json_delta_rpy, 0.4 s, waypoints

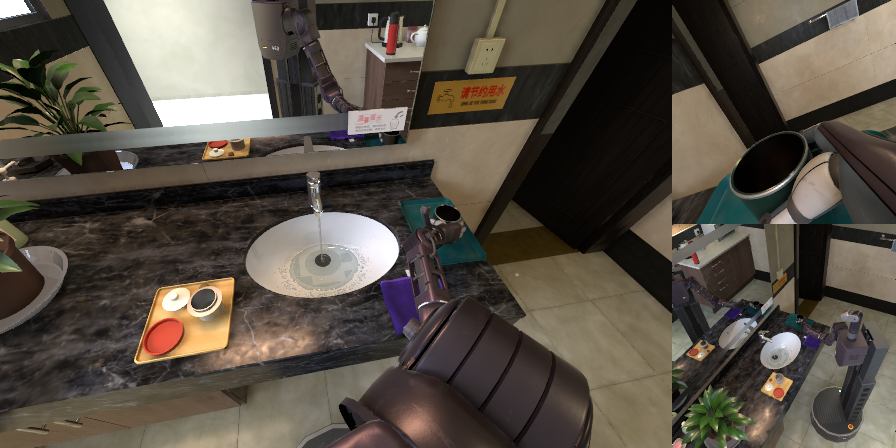R 280 -692 61, 54 -73 -42, -81 -59 0, 76, tips 13 -6 104, 18 84 105, 3 80 105, -11 80 102, -23 77 91. Base. Head -44 46. Camera 107 -59 638, 49 -48 -72, -70 -71 0

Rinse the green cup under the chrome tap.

{"arm": {"position": {"x": 0.0, "y": 0.3, "z": 5.1}, "grip": 0.64, "thumb": {"thumb_x": 0.9, "thumb_y": 35.4, "thumb_z": 1.5}, "index": {"index_x": -1.0, "index_y": -19.7, "index_z": 2.0}, "middle": {"middle_x": 0.0, "middle_y": -7.6, "middle_z": 0.0}, "ring": {"ring_x": -0.1, "ring_y": -3.8, "ring_z": 0.9}, "little": {"little_x": -0.2, "little_y": 3.5, "little_z": -1.0}}, "base": {"forward": 0.1, "left": 0.0, "turn_left": 0.0}, "head": {"pan": 0.1, "tilt": 0.0}}
